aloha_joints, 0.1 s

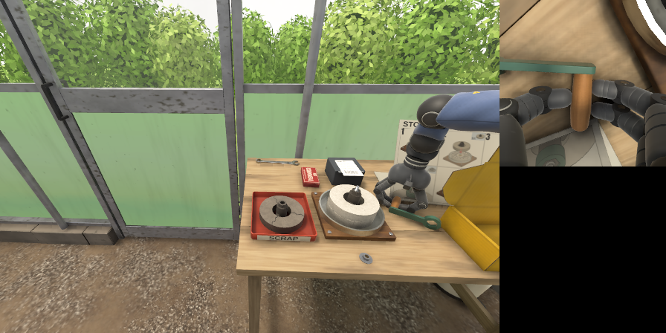R joints 123 52 -131 101 -73 16 78, 753 -451 803, -1 -1 -100, 55 83 -1, 21, tips 0 -24 159, 15 19 161, -15 21 160. Torso joints 494. Base. Head 7 32. Camera 144 4 1331, 84 10 -54, 12 -99 -1
[2.140, 0.904, -2.290, 1.765, -1.266, 0.278, 1.365, 0.14, 0.000, -0.024, 0.159, 0.015, 0.019, 0.161, -0.015, 0.021, 0.160, 0.494, 0.000, 0.000, 0.000, 0.120, 0.566]

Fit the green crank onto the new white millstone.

[2.139, 0.905, -2.290, 1.765, -1.265, 0.278, 1.365, 0.03, 0.000, -0.014, 0.153, 0.015, 0.011, 0.156, -0.015, 0.011, 0.155, 0.494, 0.000, 0.000, 0.000, 0.120, 0.566]
